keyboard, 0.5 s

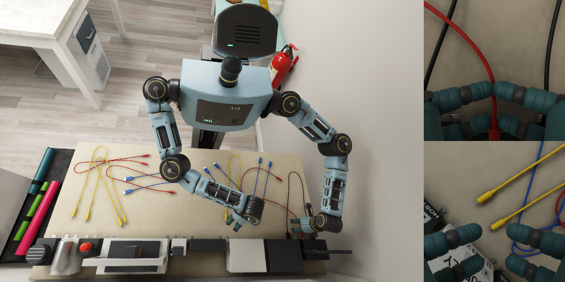R 227 884 97, 0 100 0, 61 0 79, 21, tips 19 -19 109, 19 19 109, -19 19 109, -19 -18 109. L 553 963 60, 0 100 0, 100 0 -1, 0, tips 19 6 111, 19 -8 111, -19 -11 109, -19 11 110. Base. Camera 984, 11 88 46, 99 -13 0

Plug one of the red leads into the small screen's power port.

L> r1 s11 thumb 0 -4 -4 index 0 8 -8 middle 0 11 -7 ring 0 -11 -7 B 0 0 0.1
